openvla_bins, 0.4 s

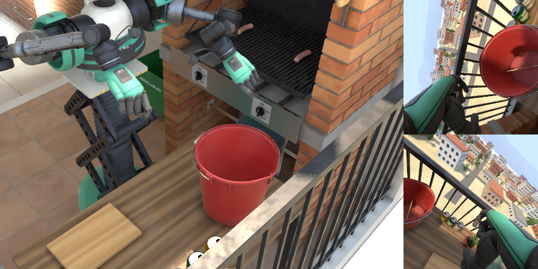R -179 -58 1191, -3 74 67, 72 48 -50, 34, tips 15 13 110, 16 81 111, 6 43 74, -10 40 66, -22 39 60. L 147 -145 1472, 41 48 77, -43 -65 63, 34, tips 15 -13 110, 15 -80 111, 7 -44 74, -10 -40 66, -21 -39 60. Camera 2017, 3 -75 -66

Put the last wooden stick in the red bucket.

128 128 128 128 128 128 89 128 128 128 128 128 128 128 128 128 128 128 128 128 128 128 128 126 128 126 128 128 89 128 128 128 128 128 128 128 128 128 128 128 128 128 128 128
